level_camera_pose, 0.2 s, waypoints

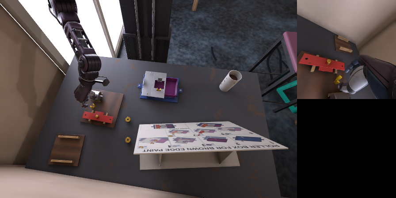R -275 628 274, 2 100 -1, -67 1 -74, 19, tips 12 17 105, 12 62 105, 5 36 62, -8 34 56, -18 33 50. Base. Camera 694, -1 91 42, 100 1 0
R431657318502600499433501426019t500500500i500500500m500500500r500500500l500500500 B500500500

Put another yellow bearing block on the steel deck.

R430658318500600501431501427018i500499500m500501500l500500499
